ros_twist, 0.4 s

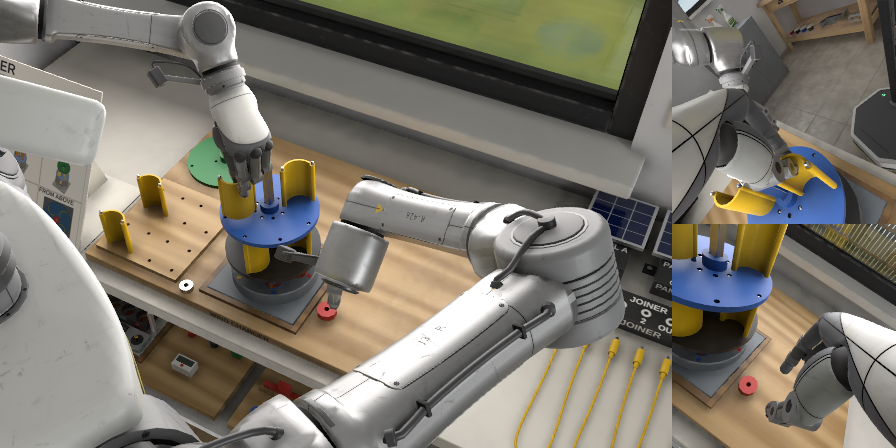R 514 159 140, -10 15 -98, 83 56 0, 23, tips 14 24 134, 16 78 136, 7 46 80, -11 43 71. L 458 327 255, -2 -5 -100, 10 99 -5, 0, tips 17 -42 134, 18 -56 135, 7 -49 68, -11 -47 60. Camera 39 -471 1086, 42 56 -72, 80 -60 0

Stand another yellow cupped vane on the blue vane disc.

right_twist: {linear: {x: 0.000, y: 0.000, z: 0.000}, angular: {x: 0.00, y: 0.00, z: 0.00}}
right_gripper: {position: 0.022}
right_thumb: {thumb_x: 0.000, thumb_y: 0.000, thumb_z: 0.000}
right_index: {index_x: 0.000, index_y: 0.000, index_z: 0.000}
right_middle: {middle_x: 0.000, middle_y: 0.000, middle_z: 0.000}
right_ring: {ring_x: 0.000, ring_y: 0.000, ring_z: 0.000}
left_twist: {linear: {x: 0.000, y: -0.002, z: -0.013}, angular: {x: 0.00, y: 0.00, z: 0.00}}
left_gripper: {position: 0.000}
left_thumb: {thumb_x: 0.000, thumb_y: 0.000, thumb_z: 0.000}
left_index: {index_x: 0.000, index_y: 0.000, index_z: 0.000}
left_middle: {middle_x: 0.000, middle_y: 0.000, middle_z: 0.000}
left_ring: {ring_x: 0.000, ring_y: 0.000, ring_z: 0.000}
